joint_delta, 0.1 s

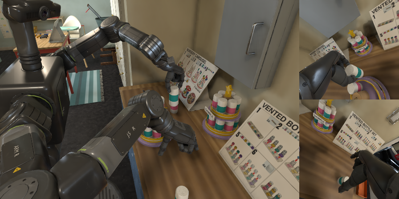R joints 127 72 -114 123 70 -69 60, 464 -307 213, 0 1 -100, 100 -8 0, 72, tips 15 -12 123, 15 106 123, 6 43 75, -10 40 66, -21 39 59. L joints 121 8 -102 83 79 -84 90, 553 -21 275, 0 0 -100, -96 -27 0, 21, tips 15 -20 124, 14 -70 125, 7 -44 64, -10 -41 57, -22 -41 51. Torso joints 236. Base. Camera 277 -700 675, 20 82 -53, 97 -24 -2

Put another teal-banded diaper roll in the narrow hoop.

R500499500500500500501499t500500500i500500500m500500500r500500500l500500500 L536480517506539437560485t501486497i502513497m500499499r499500500l500500500 B500500500
